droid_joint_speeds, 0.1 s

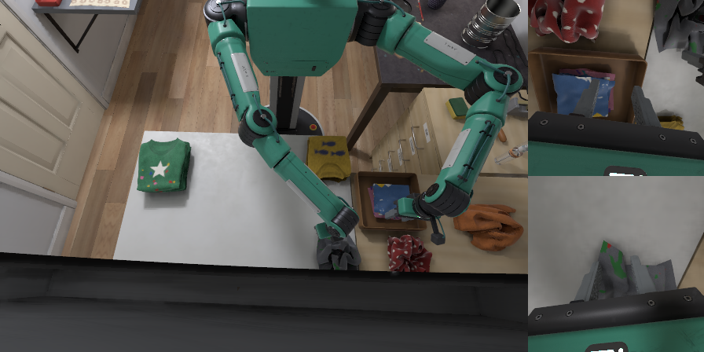R joints 84 -16 -110 33 -78 75 -149, 707 130 26, 0 0 -100, -29 96 0, 41. L joints 93 49 -98 82 99 -81 -153, 671 333 147, -1 -13 -99, -9 -99 13, 46. Torso joints 596. Base. Camera 865 -86 970, -37 -2 -93, -2 100 -1

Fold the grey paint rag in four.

[-0.03, -0.02, -0.01, -0.05, -0.01, -0.01, -0.02, 0.53, 0.00, -0.07, 0.00, -0.05, -0.04, -0.01, 0.01, 0.58, 0.000, 0.000, 0.000, 0.00]
